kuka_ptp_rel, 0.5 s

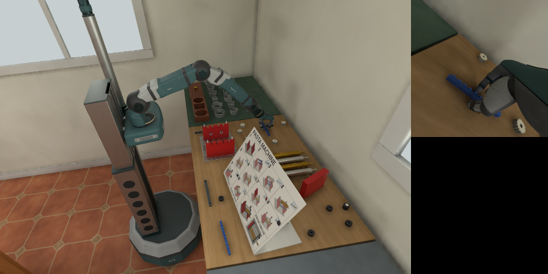R joints 2 65 72 5 6, 767 -6 15, 1 7 -100, 99 -12 0, 11, tips 15 29 124, 15 65 126, 6 43 75. Torso joints 727. Base. Camera 176 -1021 865, 15 77 -62, 97 -25 -8

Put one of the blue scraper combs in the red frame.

GRIP(0.0)
SET_thumb({thumb_x -0.1, thumb_y 7.0, thumb_z -0.6})
SET_index({index_x 1.2, index_y -11.9, index_z 0.3})
